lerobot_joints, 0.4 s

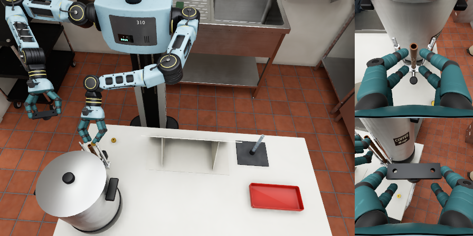R joints 43 100 -50 133 65 -37 125, 486 -312 1218, 71 21 -67, 28 -96 0, 88, tips 18 -52 131, 19 52 132, -19 42 133, -19 -41 133. L joints 83 -7 -99 78 -148 80 5, 564 -123 1163, 79 0 -61, -1 -100 0, 18, tips 19 17 131, 19 -17 131, -19 -17 131, -19 17 131. Torso joints 900. Base. Camera 1004 223 1984, -57 -1 -82, -6 100 3
{"right_j1.pos": 43.1, "right_j2.pos": 99.6, "right_j3.pos": -50.4, "right_j4.pos": 133.4, "right_j5.pos": 64.7, "right_j6.pos": -36.7, "right_j7.pos": 124.9, "right_grip.pos": 79, "right_thumb_x.pos": 18.3, "right_thumb_y.pos": -52.2, "right_thumb_z.pos": 131.5, "right_index_x.pos": 18.6, "right_index_y.pos": 52.5, "right_index_z.pos": 131.6, "right_middle_x.pos": -18.6, "right_middle_y.pos": 42.1, "right_middle_z.pos": 133.1, "right_ring_x.pos": -18.6, "right_ring_y.pos": -41.0, "right_ring_z.pos": 132.8, "left_j1.pos": 83.4, "left_j2.pos": -6.7, "left_j3.pos": -99.4, "left_j4.pos": 78.0, "left_j5.pos": -147.9, "left_j6.pos": 80.3, "left_j7.pos": 4.7, "left_grip.pos": 16, "left_thumb_x.pos": 18.6, "left_thumb_y.pos": 17.0, "left_thumb_z.pos": 131.0, "left_index_x.pos": 18.6, "left_index_y.pos": -16.9, "left_index_z.pos": 130.9, "left_middle_x.pos": -18.6, "left_middle_y.pos": -16.9, "left_middle_z.pos": 130.9, "left_ring_x.pos": -18.6, "left_ring_y.pos": 16.8, "left_ring_z.pos": 130.9, "t1.pos": 899.8, "forward.pos": 0.0, "left.pos": 0.0, "turn_left.pos": 0.0}

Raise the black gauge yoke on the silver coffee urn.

{"right_j1.pos": 43.1, "right_j2.pos": 99.5, "right_j3.pos": -50.4, "right_j4.pos": 133.2, "right_j5.pos": 64.8, "right_j6.pos": -36.8, "right_j7.pos": 124.8, "right_grip.pos": 63, "right_thumb_x.pos": 18.3, "right_thumb_y.pos": -11.5, "right_thumb_z.pos": 125.3, "right_index_x.pos": 19.1, "right_index_y.pos": -6.3, "right_index_z.pos": 116.4, "right_middle_x.pos": -18.6, "right_middle_y.pos": -7.5, "right_middle_z.pos": 115.6, "right_ring_x.pos": -18.6, "right_ring_y.pos": 7.3, "right_ring_z.pos": 115.3, "left_j1.pos": 82.7, "left_j2.pos": -8.0, "left_j3.pos": -100.6, "left_j4.pos": 73.1, "left_j5.pos": -147.8, "left_j6.pos": 77.0, "left_j7.pos": 4.2, "left_grip.pos": 16, "left_thumb_x.pos": 18.6, "left_thumb_y.pos": 17.1, "left_thumb_z.pos": 131.1, "left_index_x.pos": 18.6, "left_index_y.pos": -16.8, "left_index_z.pos": 131.1, "left_middle_x.pos": -18.6, "left_middle_y.pos": -16.8, "left_middle_z.pos": 131.1, "left_ring_x.pos": -18.6, "left_ring_y.pos": 16.7, "left_ring_z.pos": 131.1, "t1.pos": 899.8, "forward.pos": 0.0, "left.pos": 0.0, "turn_left.pos": 0.0}
